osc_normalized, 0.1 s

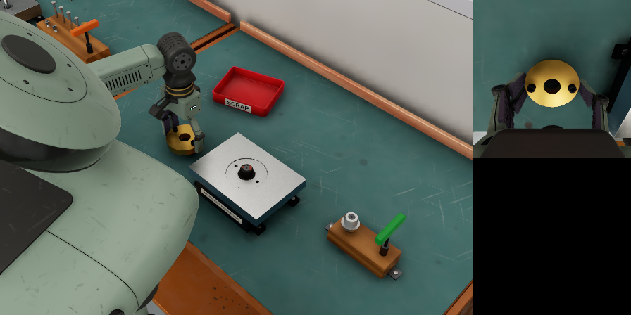R 647 176 34, -1 -1 -100, -25 -97 1, 89. Base. Camera -151 -450 1006, 60 36 -72, 51 -86 -1

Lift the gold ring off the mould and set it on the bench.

[0.001, 0.001, -0.035, 0.000, 0.000, 0.000, -0.33, 0.000, 0.000, 0.000]
